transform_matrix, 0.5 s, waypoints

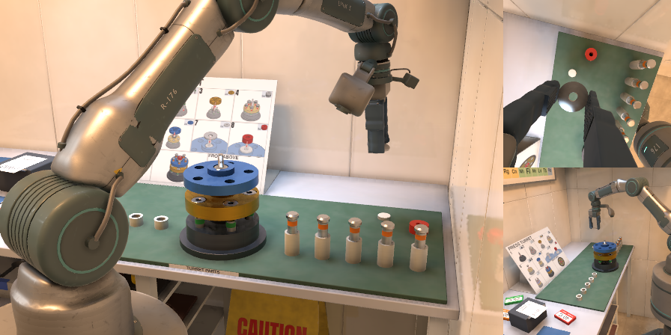R 694 -172 192, 0 -10 -100, -98 -21 2, 46. Base. Camera -405 -563 556, 80 50 -34, 53 -85 -1
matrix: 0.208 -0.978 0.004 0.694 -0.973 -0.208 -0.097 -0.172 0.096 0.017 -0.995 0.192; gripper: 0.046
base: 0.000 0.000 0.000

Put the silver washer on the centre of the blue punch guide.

matrix: 0.261 -0.965 0.025 0.611 -0.951 -0.261 -0.166 -0.091 0.167 0.020 -0.986 0.242; gripper: 0.036
